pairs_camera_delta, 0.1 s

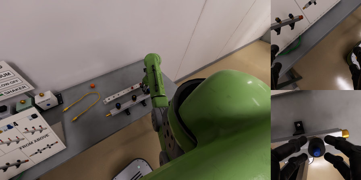R 93 0 800, 0 62 79, 93 -30 23, 29, tips 18 -22 147, 18 23 147, -18 23 147, -18 -24 147. L -534 458 447, -3 1 100, 97 26 3, 126, tips 18 74 147, 18 -74 147, -18 -74 147, -18 74 147. Base. Head -37 52. Camera 743, 0 -62 -79

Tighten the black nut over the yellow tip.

R: position x=+0 y=-9 z=-12 rotation rx=+0.0 ry=-10.5 rz=-13.4 grip=-1 thumb thumb_x=+0 thumb_y=+0 thumb_z=+0 index index_x=+0 index_y=-1 index_z=+0 middle middle_x=+0 middle_y=-1 middle_z=+0 ring ring_x=+0 ring_y=+1 ring_z=+0 | L: position x=+0 y=+0 z=+0 rotation rx=+0.0 ry=+0.0 rz=+0.0 | base forward=+0 left=+0 turn_left=+0.0
